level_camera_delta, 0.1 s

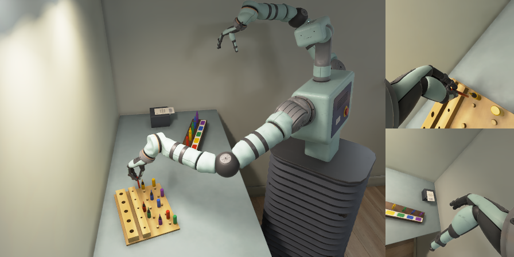R 157 439 1477, 0 100 0, -78 0 63, 81, tips 13 -10 103, 18 89 104, 3 90 105. L -246 846 1031, 0 100 0, 100 0 1, 0, tips 13 -32 104, 20 -45 106, 5 -43 105. Base. Camera 934, -1 51 86, 100 2 0

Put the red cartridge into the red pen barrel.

R500500500 L498481514500502500500t500497499i500501499m500502500 B500500500
